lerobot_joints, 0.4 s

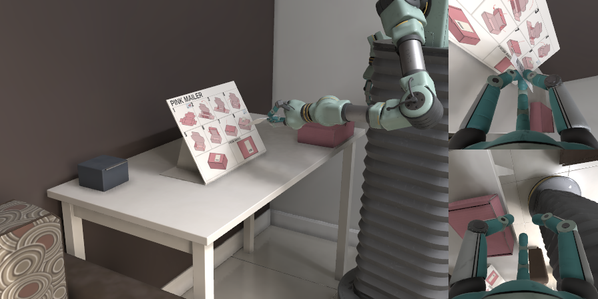R joints 40 38 -61 127 106 -135 -33, 351 -174 923, 1 0 -100, -92 39 -1, 37, tips 0 -27 147, 23 13 146, -23 13 147. L joints -43 25 23 121 -133 12 -20, 340 427 956, 97 3 -26, 26 0 97, 0, tips 0 7 147, 6 -4 147, -6 -4 146. Torso joints 494. Base. Camera -845 1650 1373, 73 -62 -30, -65 -76 0
{"right_j1.pos": 40.4, "right_j2.pos": 38.4, "right_j3.pos": -60.8, "right_j4.pos": 126.8, "right_j5.pos": 106.1, "right_j6.pos": -135.1, "right_j7.pos": -33.5, "right_grip.pos": 26, "right_thumb_x.pos": 0.0, "right_thumb_y.pos": -26.6, "right_thumb_z.pos": 146.7, "right_index_x.pos": 22.7, "right_index_y.pos": 12.9, "right_index_z.pos": 146.1, "right_middle_x.pos": -22.5, "right_middle_y.pos": 13.2, "right_middle_z.pos": 146.7, "left_j1.pos": -43.0, "left_j2.pos": 25.5, "left_j3.pos": 23.5, "left_j4.pos": 121.4, "left_j5.pos": -132.9, "left_j6.pos": 12.1, "left_j7.pos": -19.6, "left_grip.pos": 0, "left_thumb_x.pos": 0.0, "left_thumb_y.pos": 7.4, "left_thumb_z.pos": 146.9, "left_index_x.pos": 5.8, "left_index_y.pos": -4.3, "left_index_z.pos": 146.6, "left_middle_x.pos": -5.9, "left_middle_y.pos": -4.5, "left_middle_z.pos": 146.1, "t1.pos": 494.5, "forward.pos": 0.0, "left.pos": 0.0, "turn_left.pos": 0.0}

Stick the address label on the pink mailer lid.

{"right_j1.pos": 41.0, "right_j2.pos": 37.8, "right_j3.pos": -61.4, "right_j4.pos": 126.4, "right_j5.pos": 106.4, "right_j6.pos": -135.4, "right_j7.pos": -32.9, "right_grip.pos": 26, "right_thumb_x.pos": 0.0, "right_thumb_y.pos": -26.0, "right_thumb_z.pos": 146.2, "right_index_x.pos": 22.2, "right_index_y.pos": 12.6, "right_index_z.pos": 146.1, "right_middle_x.pos": -23.2, "right_middle_y.pos": 12.8, "right_middle_z.pos": 146.5, "left_j1.pos": -42.8, "left_j2.pos": 26.2, "left_j3.pos": 23.2, "left_j4.pos": 120.6, "left_j5.pos": -132.2, "left_j6.pos": 11.6, "left_j7.pos": -19.4, "left_grip.pos": 0, "left_thumb_x.pos": 0.0, "left_thumb_y.pos": -2.6, "left_thumb_z.pos": 142.1, "left_index_x.pos": -4.9, "left_index_y.pos": 2.8, "left_index_z.pos": 139.7, "left_middle_x.pos": 3.5, "left_middle_y.pos": 2.5, "left_middle_z.pos": 140.0, "t1.pos": 494.5, "forward.pos": -16.7, "left.pos": -44.0, "turn_left.pos": -2.7}
